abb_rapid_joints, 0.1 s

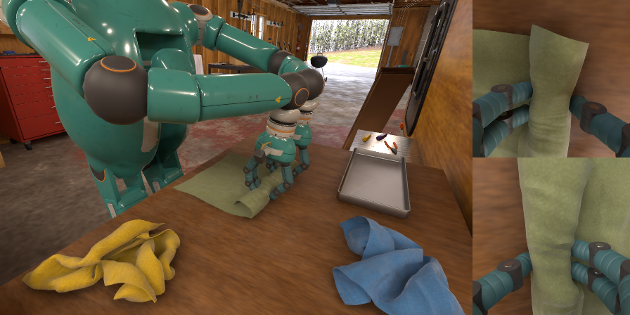R joints 72 25 -63 78 75 -93 -117, 447 -31 824, -14 0 -99, -99 -1 14, 29, tips 0 -23 146, 12 22 147, -12 22 147. L joints 70 34 -64 85 -104 92 62, 448 82 824, -13 0 -99, 99 1 -13, 30, tips 0 24 146, 12 -23 147, -12 -23 146. Torso joints 484. Base. Camera 655 -511 1138, -47 78 -41, 85 53 3
T_ROB_R: MoveAbsJ [71.6,25.4,-63.4,78.4,74.6,-93.4,-117.2], vmax, fine, tool0;
T_ROB_R: g_MoveTo 28.6;
T_ROB_R: Set_thumb [0.0,-23.4,145.8];
T_ROB_R: Set_index [11.5,22.3,146.8];
T_ROB_R: Set_middle [-11.5,22.3,147.1];
T_ROB_L: MoveAbsJ [69.7,33.8,-63.8,84.8,-103.9,91.8,62.3], vmax, fine, tool0;
T_ROB_L: g_MoveTo 30.1;
T_ROB_L: Set_thumb [0.0,24.0,145.7];
T_ROB_L: Set_index [11.5,-23.0,146.7];
T_ROB_L: Set_middle [-11.5,-23.4,146.1];
Set_torso [483.9];
Set_base [0.0,0.0,0.0];

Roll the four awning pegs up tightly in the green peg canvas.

T_ROB_R: MoveAbsJ [71.6,25.4,-63.4,78.3,74.5,-93.3,-117.1], vmax, fine, tool0;
T_ROB_R: g_MoveTo 14.2;
T_ROB_R: Set_thumb [0.0,-10.0,141.6];
T_ROB_R: Set_index [11.5,11.8,144.1];
T_ROB_R: Set_middle [-11.5,10.8,143.6];
T_ROB_L: MoveAbsJ [69.7,33.7,-63.8,84.7,-103.9,91.8,62.2], vmax, fine, tool0;
T_ROB_L: g_MoveTo 13.8;
T_ROB_L: Set_thumb [0.0,12.0,141.7];
T_ROB_L: Set_index [11.5,-15.0,143.7];
T_ROB_L: Set_middle [-11.5,-14.4,144.2];
